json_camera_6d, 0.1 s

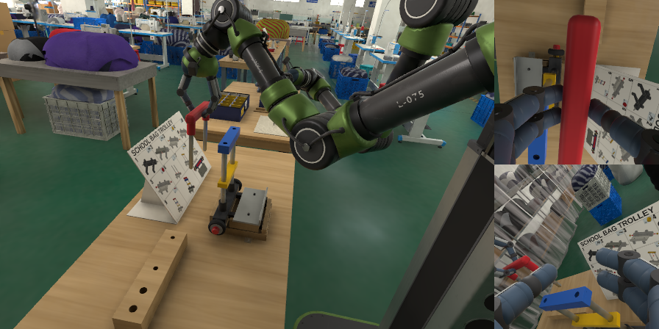R 53 -282 990, -95 23 -18, -16 12 98, 36, tips 0 -27 145, 12 26 147, -12 26 146. L -127 -144 741, -11 89 45, -98 -17 10, 17, tips 0 16 144, 12 -18 147, -12 -18 146. Base. Camera 685, 7 -87 -49
{"right": {"position": [0.053, -0.282, 0.990], "rotation": [-0.252, -0.965, 0.075, -0.159, 0.118, 0.980], "gripper": 0.036, "thumb": [0.000, -0.027, 0.145], "index": [0.012, 0.026, 0.147], "middle": [-0.012, 0.026, 0.146]}, "left": {"position": [-0.127, -0.144, 0.741], "rotation": [-0.168, 0.430, -0.887, -0.980, -0.171, 0.103], "gripper": 0.017, "thumb": [0.000, 0.016, 0.144], "index": [0.012, -0.018, 0.147], "middle": [-0.012, -0.018, 0.146]}, "base": [0.000, 0.000, 0.000]}

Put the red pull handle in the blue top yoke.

{"right": {"position": [0.053, -0.282, 0.990], "rotation": [-0.252, -0.965, 0.075, -0.159, 0.118, 0.980], "gripper": 0.036, "thumb": [0.000, -0.027, 0.145], "index": [0.012, 0.026, 0.147], "middle": [-0.012, 0.026, 0.146]}, "left": {"position": [-0.092, -0.204, 0.760], "rotation": [-0.169, 0.438, -0.883, -0.981, -0.162, 0.108], "gripper": 0.003, "thumb": [0.000, -0.012, 0.129], "index": [0.012, 0.008, 0.135], "middle": [-0.012, 0.003, 0.137]}, "base": [0.000, 0.000, 0.000]}
